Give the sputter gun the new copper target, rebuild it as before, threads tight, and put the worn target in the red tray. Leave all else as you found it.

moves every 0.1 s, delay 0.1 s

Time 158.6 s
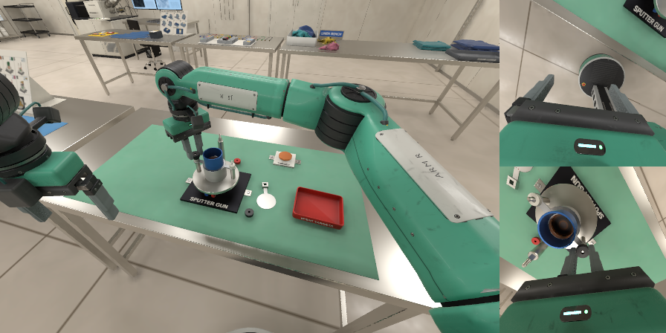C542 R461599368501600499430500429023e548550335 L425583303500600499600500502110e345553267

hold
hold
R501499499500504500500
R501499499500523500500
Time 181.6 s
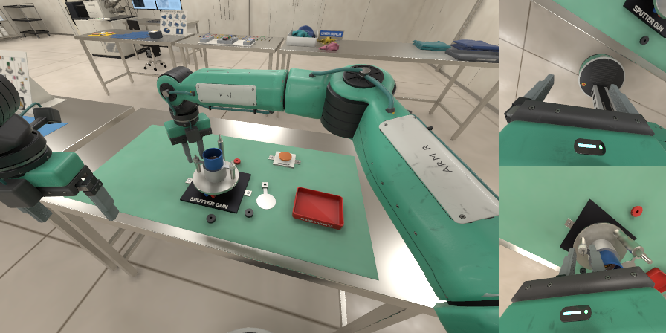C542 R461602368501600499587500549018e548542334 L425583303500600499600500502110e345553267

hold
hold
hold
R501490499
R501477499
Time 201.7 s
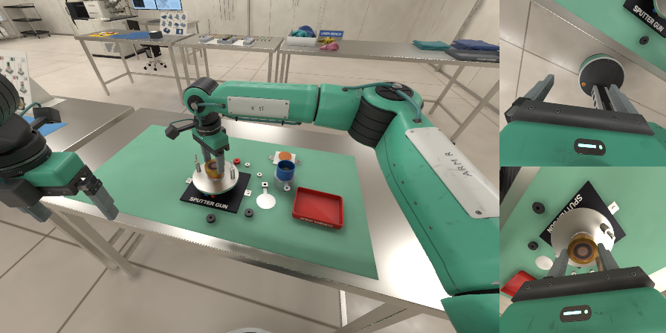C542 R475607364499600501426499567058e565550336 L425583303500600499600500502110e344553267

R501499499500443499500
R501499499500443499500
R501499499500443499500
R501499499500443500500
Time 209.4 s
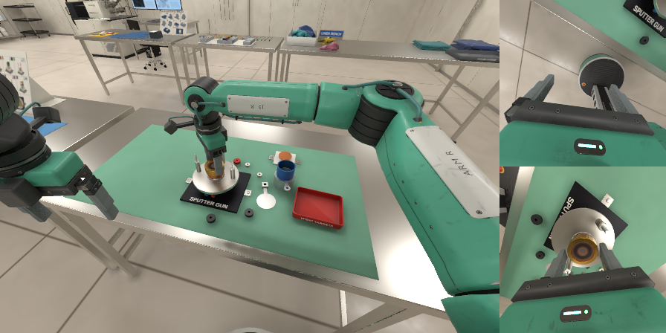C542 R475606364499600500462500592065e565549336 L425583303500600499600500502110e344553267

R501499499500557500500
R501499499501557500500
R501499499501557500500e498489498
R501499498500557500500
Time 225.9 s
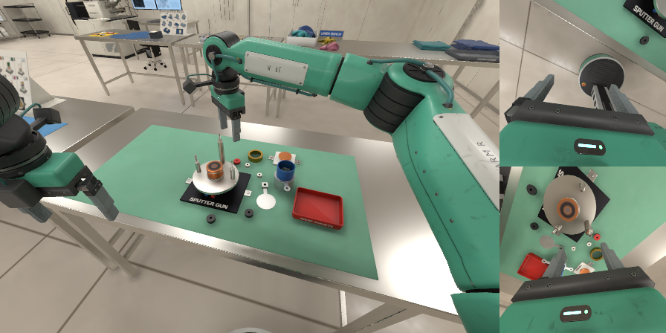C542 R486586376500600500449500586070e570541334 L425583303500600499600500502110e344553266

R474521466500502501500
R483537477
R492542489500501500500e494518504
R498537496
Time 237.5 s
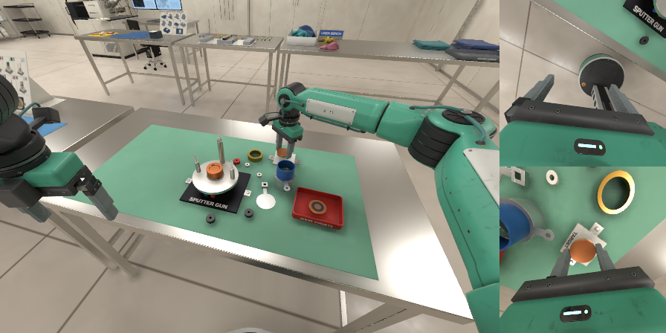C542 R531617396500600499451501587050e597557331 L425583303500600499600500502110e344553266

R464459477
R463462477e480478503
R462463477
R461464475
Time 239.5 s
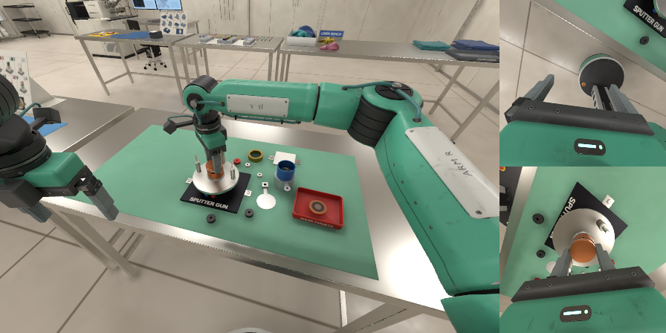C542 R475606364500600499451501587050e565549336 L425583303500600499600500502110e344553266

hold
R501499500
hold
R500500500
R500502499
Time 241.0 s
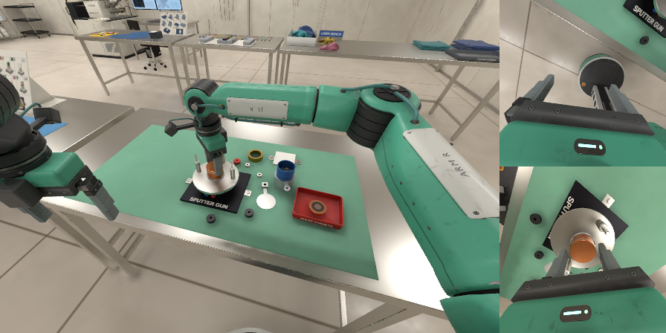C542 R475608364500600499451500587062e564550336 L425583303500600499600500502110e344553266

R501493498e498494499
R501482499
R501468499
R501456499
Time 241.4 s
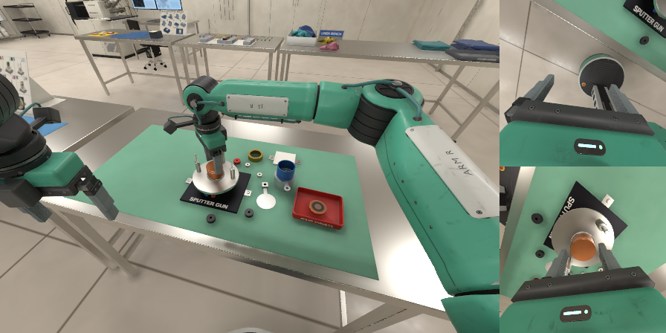C542 R475603364500600499451501587062e564546336 L425583303500600499600500502110e344553266

R504450503500499500512
R509450509
R517465519500499500500
R527487529
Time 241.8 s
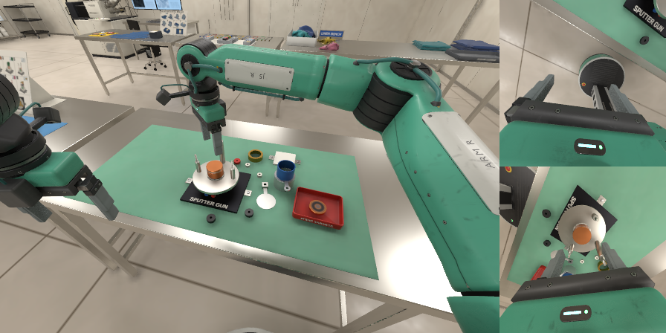C542 R477583367500600499450500587074e565537334 L425583303500600499600500502110e345553267

R533508536501499500500
R533522537501498500500
R531529534
R529533531500499500500
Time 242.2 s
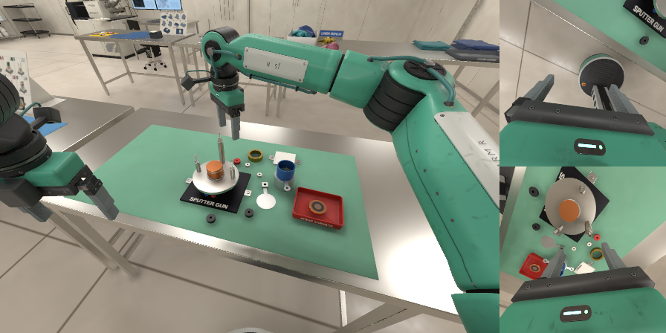C542 R489586380500600500449500586074e570541334 L425583303500600499600500502110e344553267

R528536530500499500500
R526538529
R525539527501499500500
R524541525501498501500
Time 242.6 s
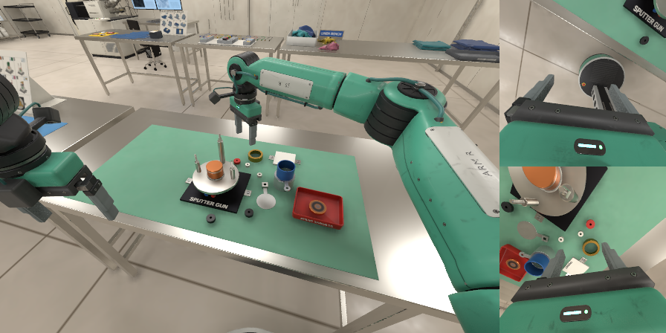C542 R500601393500600499447501585074e574550336 L425583303500600499600500502110e344553266

R519538520
R512532512500499500500
R505520505
R502509500
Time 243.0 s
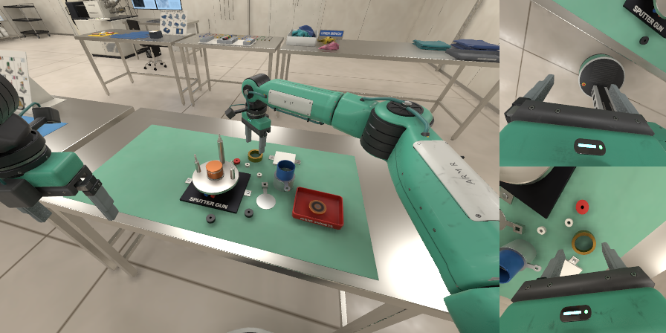C542 R508618402499600499446500584074e575559336 L425583303500600499600500502110e344553266

hold
hold
hold
R501504499
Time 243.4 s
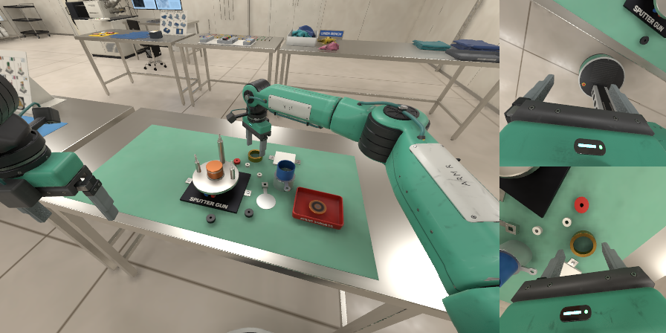C542 R508620403500600499445500584074e575560337 L425583303500600499600500502110e344553266

R501510499
R502513499
R501512499
R501509499
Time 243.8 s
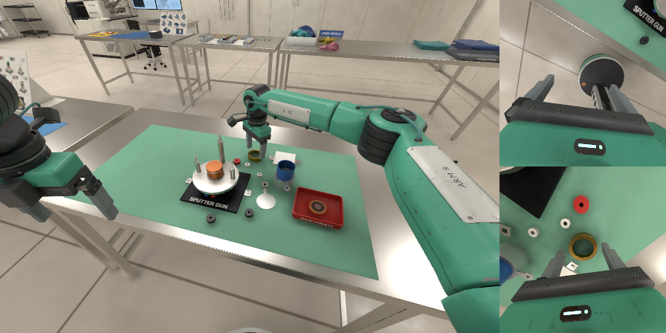C542 R509625403500600499445500584074e575562337 L425583303500600499600500502110e344553266

R501505499
R501502499
hold
hold
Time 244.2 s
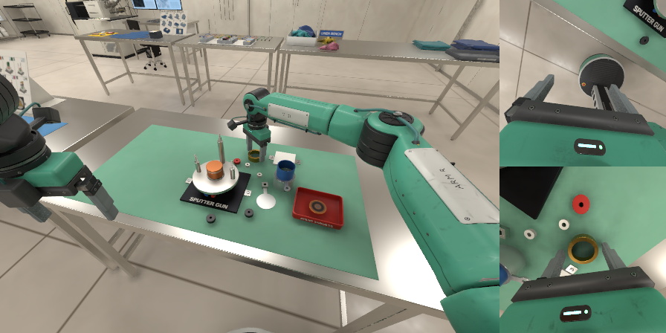C542 R509627403500600499445500584074e575564337 L425583303500600499600500502110e344553266

R501499499500500500460
R501499499500500500460
R501499499500500500460
R501499499500500500490
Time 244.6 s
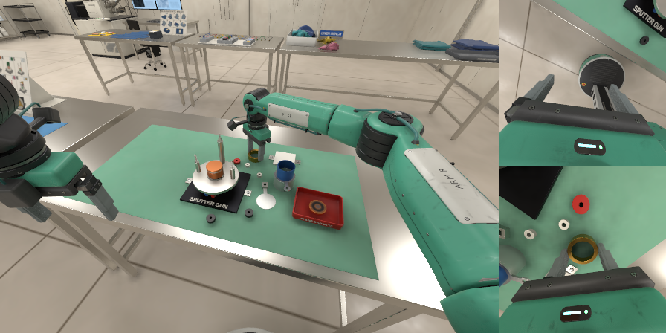C542 R509627403500600499445501584058e574564337 L425583303500600499600500502110e344553266

R501499499500500500490
R501499499501500500490
hold
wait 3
R501487499500486500500
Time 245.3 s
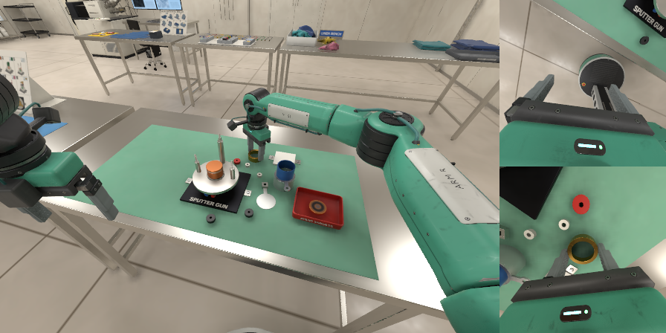C542 R509627403500600500445500584058e575564337 L425583303500600499600500502110e344553266

R500474499500472500500
R498458496500467501500
R495450491500467500500
R491445486500467500500e494471499
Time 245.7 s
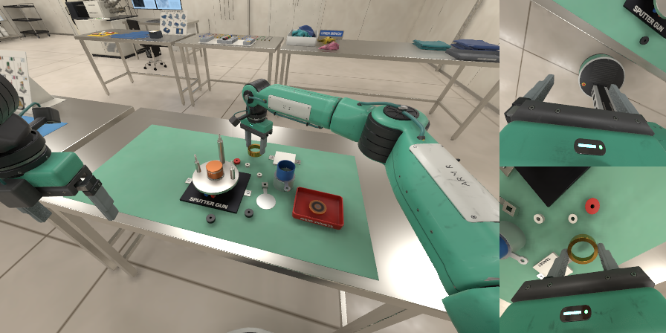C542 R508618402500600500422500562058e575559336 L425583303500600499600500502110e344553266

R486447481500466500500
R481451476500466500500
R478456472500467500500
R475460468499467500500
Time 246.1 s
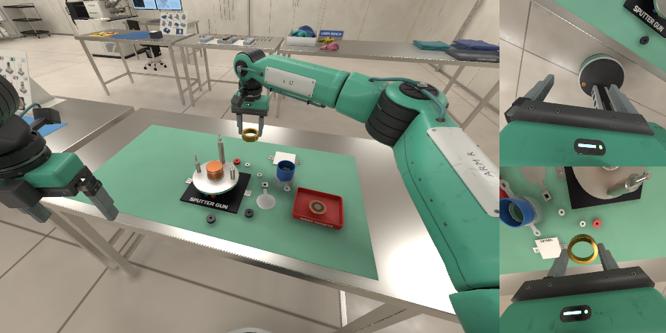C542 R502596395500600500402500517058e574548335 L425583303500600499600500502110e344553266

R472465464499466500500
R469473461500466500500
R467481459500467501500
R468497459499467501500
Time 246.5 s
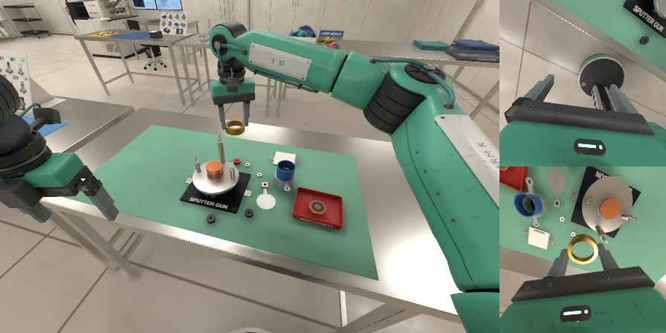C542 R488581379501600500407501462058e568540334 L425583303500600499600500502110e344553266

R470514462500467500500
R478534472500467500500
R487545482500469500500
R496543492499480501500
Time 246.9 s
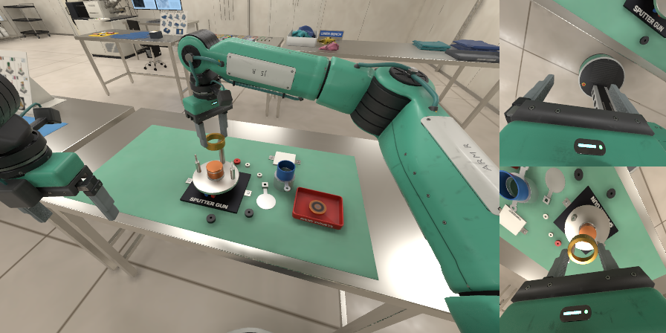C542 R477587366501600500432501427058e564544335 L425583303500600499600500502110e345553267

R500532497500492501500
R502517499500498500500
hold
hold
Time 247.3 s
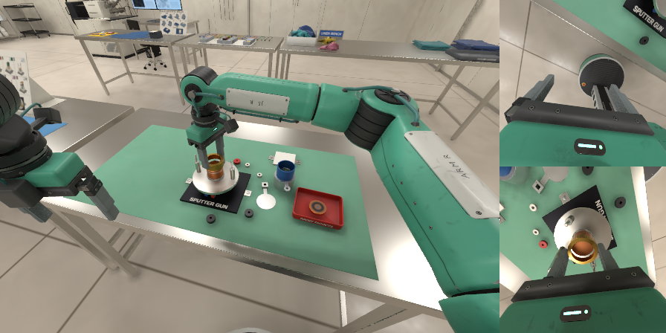C542 R475601364500600500447500416058e564552336 L425583303500600499600500502110e344553266

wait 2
R501499499
R501500499
R501502499
R501503499
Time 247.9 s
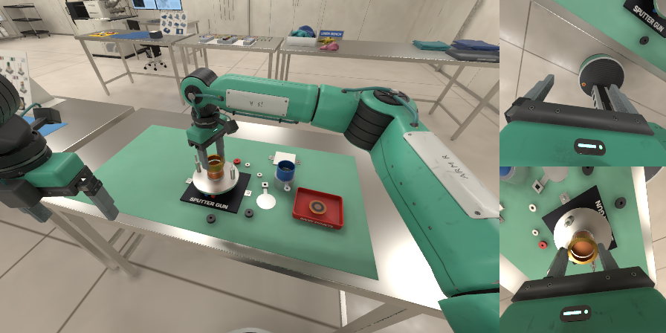C542 R475602364501600500446500416058e564552337 L425583303500600499600500502110e344553266

R501504499e499500500
R501504499
R501504499
R501504499
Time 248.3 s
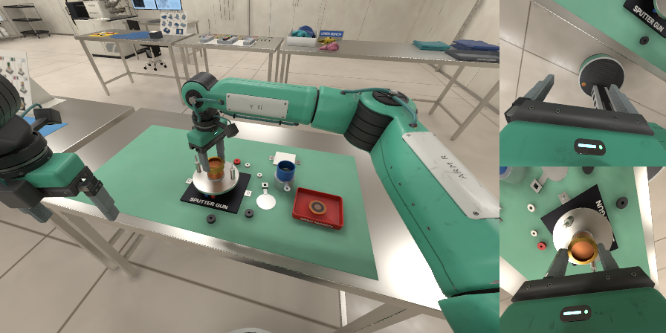C542 R475604364501600500446500416058e564553337 L425583303500600499600500502110e344553266

R501504499
R501504499
hold
hold
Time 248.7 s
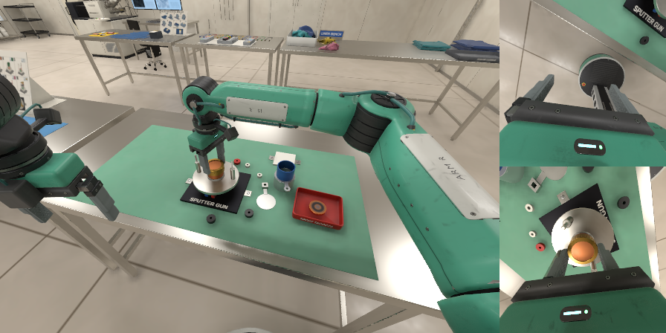C542 R475606364501600500446500416058e564554337 L425583303500600499600500502110e344553266

hold
R501500499500523500500
R501500499500547500500
R501500499500557500500
R501500499500557500500
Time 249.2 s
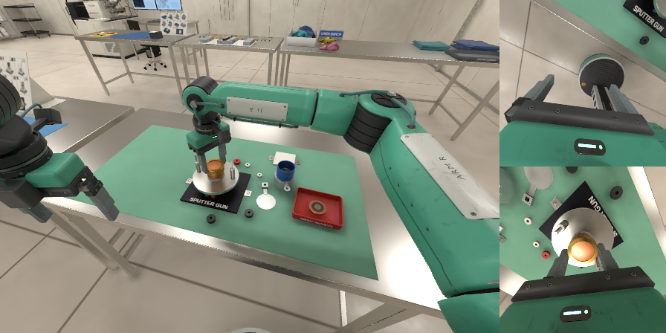C542 R475606364501600499422500437058e564553337 L425583303500600499600500502110e344553266

R501500499500557500500
R501500499500557499500
R501500499500557499500
R501500499500557499500
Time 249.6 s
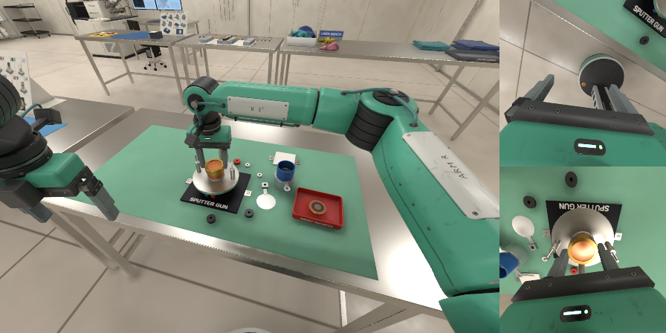C542 R475606364500600499401500516058e565552337 L425583303500600499600500502110e344553267

R501500499500557499500e497493499
R501500499500557499500
R501500499499557499500
R501500499499557499500
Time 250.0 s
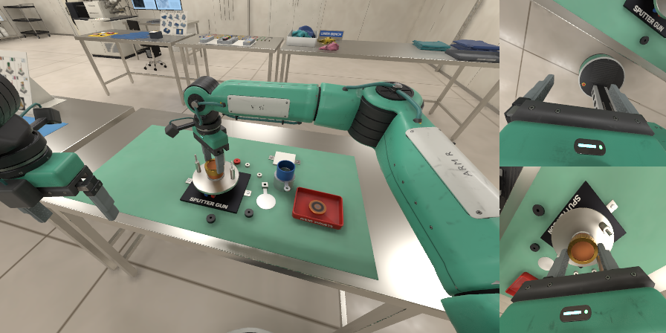C542 R475606364499600500454499589058e565549336 L425583303500600499600500502110e344553267

R501500499499557499500
R501500499499557500500
R501500499499557500500
R501500499499557500500e496493499
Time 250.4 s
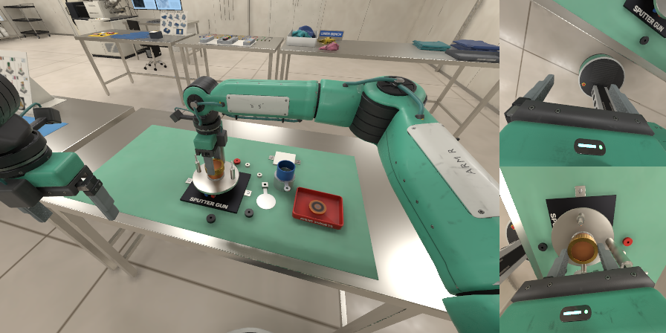C542 R475606364500600501535499594058e564546336 L425583303500600499600500502110e344553267

R501500499499557500500
R501500499500557500500
R501500499500558500500
R501500499500557500500
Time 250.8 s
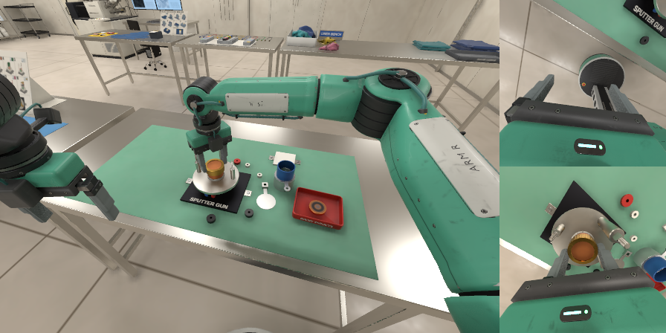C542 R475606364500600501589500546058e564543335 L425583303500600499600500502110e344553267

R501500499500557500500
R501500499500557500500
R501500499500557500500e495489497
R501500499500557499500
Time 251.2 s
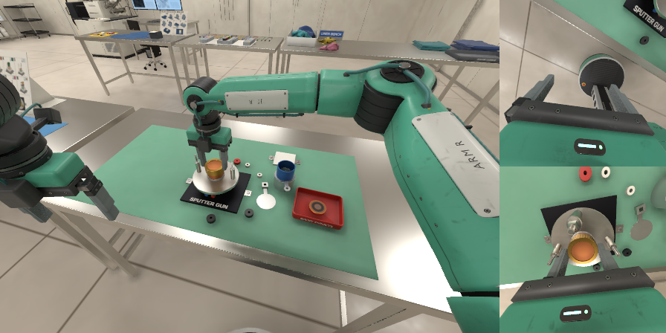C542 R475606364500600500589500455058e563538334 L425583303500600499600500502110e344553267

R501500499500557499500
R501500499500555499500
R501500499500547499500
R501501499499536499510
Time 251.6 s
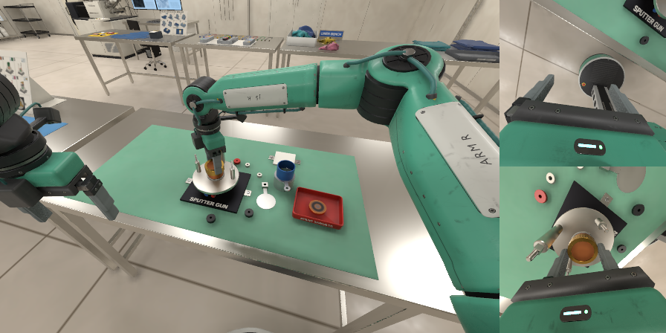C542 R475606364500600501538501407058e562534333 L425583303500600499600500502110e344553267

R501501499499521500507
hold
R502498499500501500500
R502498498500496500500
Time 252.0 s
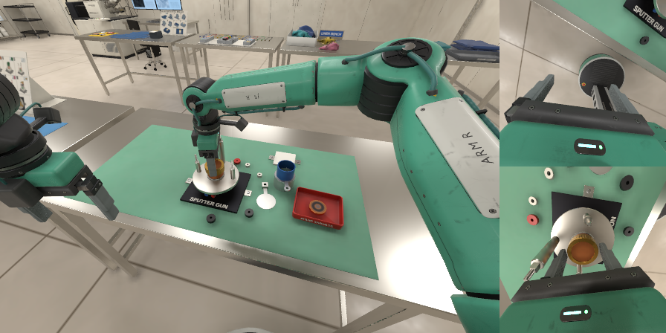C542 R475607364500600500504500400065e561533332 L425583303500600499600500502110e344553266

R501498498500477500500
R501499499500456501500
R501499500500446501500
R501500499500444500500
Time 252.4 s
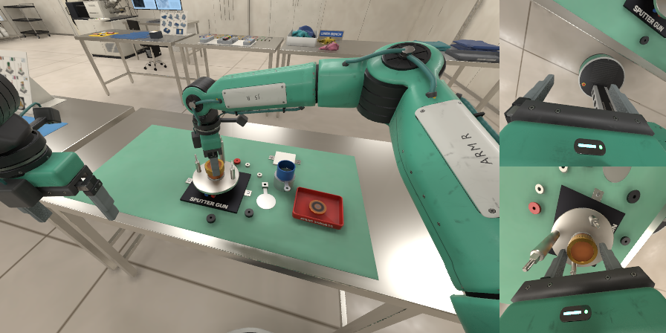C542 R475606364500600500536500407065e562535333 L425583303500600499600500502110e344553267

R500499499501444501500
R501499499500444501500
R501499499500444501500
R501499499500443500500
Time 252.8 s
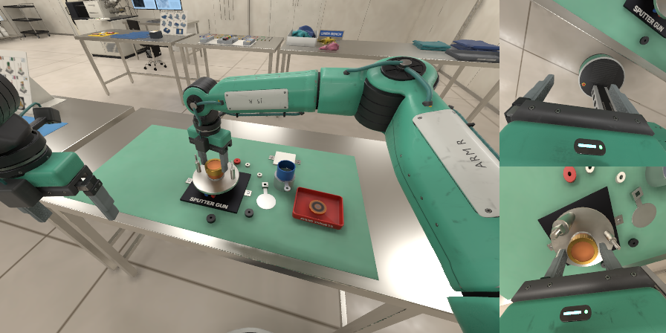C542 R475606364500600500593500462065e563540334 L425583303500600499600500502110e344553267

R501499499500443500500
R500499499500444501500e499508502
R501499499500444501500
R501499499501444501500
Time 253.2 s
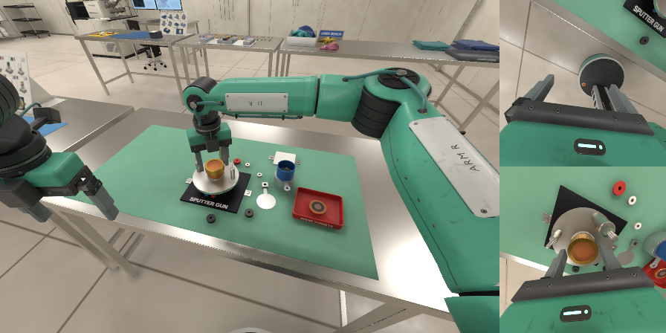C542 R475607364500600500590500543065e564544335 L425583303500600499600500502110e344553266

R501499499500444501500
R501499499500444500500
R501499499500444500500
R501499499500444501500
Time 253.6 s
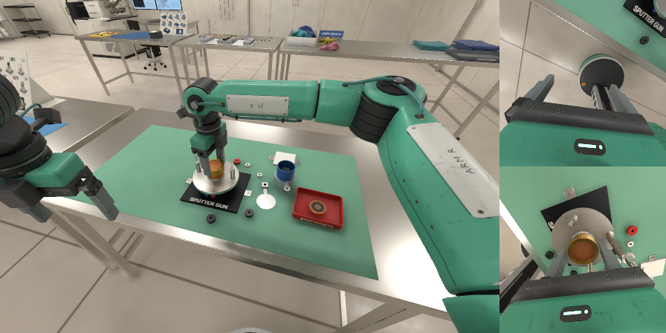C542 R475607364500600500530500595065e564547336 L425583303500600499600500502110e344553266

R501499499500444501500
R502499499500443501500e498504501
R501499499500443500500
R501499499500444500500
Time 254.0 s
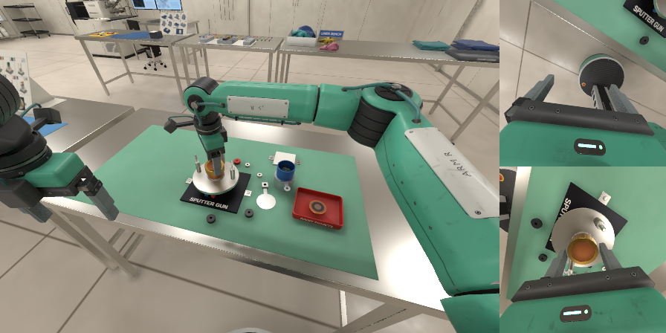C542 R475607364500600500441500581065e565550336 L425583303500600499600500502110e344553266

R501499498500444501500
R501499499500448501500
R501499499500467500500
R501499499500487500500
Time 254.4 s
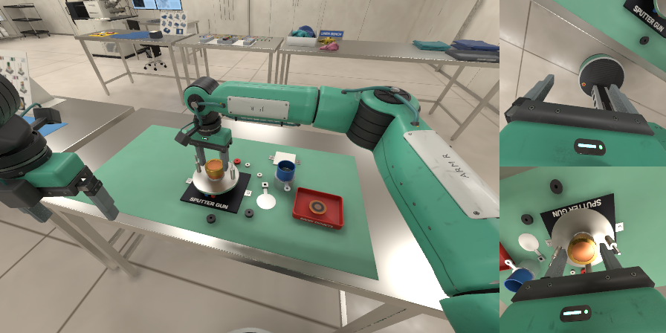C542 R475606364500600499402500518065e564552337 L425583303500600499600500502110e344553266

R501499499
R501499499500500500460
R501499499500501500460
R501499499500501500460
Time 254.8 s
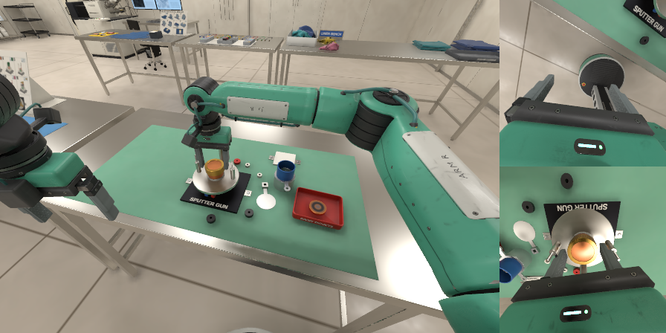C542 R475606364500600499401500513058e565552337 L425583303500600499600500502110e344553266

R501499499500500500490
R501499499500504500490
R501499499500523500490
R501499499500544500500
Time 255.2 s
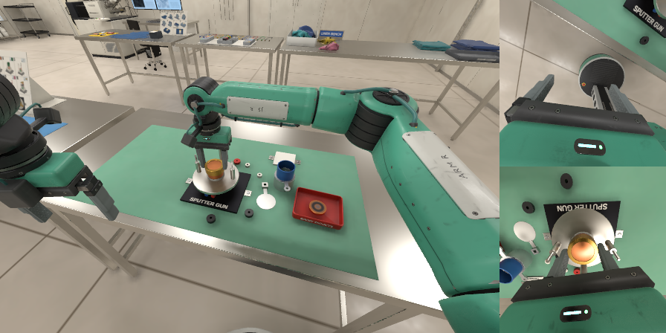C542 R475606364500600499401500515058e565552337 L425583303500600499600500502110e344553266

R501499499500555499500
R501499499500557499500
R501499499500557499500
R501499499500557499500e496492499
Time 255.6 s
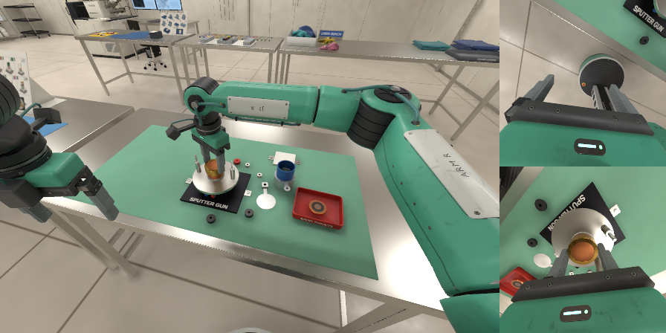C542 R475607364499600500445500583058e565550336 L425583303500600499600500502110e344553266

R501499499500557499500
R501499499499557499500
R501499499499557500500
R501499499499557500500
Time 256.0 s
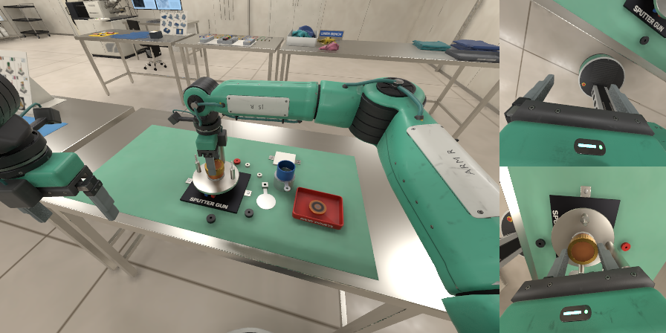C542 R475607364499600501524500597058e565547336 L425583303500600499600500502110e344553266

R501499499499557500500
R501499498499557500500
R501499498499557500500e497491498
R501499498500557500500
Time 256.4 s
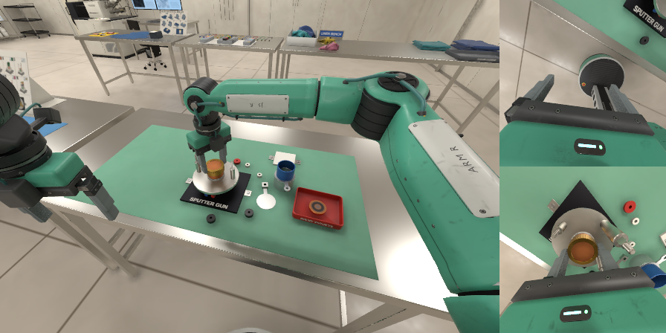C542 R475607364500600501583500556058e564545335 L425583303500600499600500502110e344553266

R501499498500557500500
R501499498500557500500
R501499498500557500500
R501499498499557500500
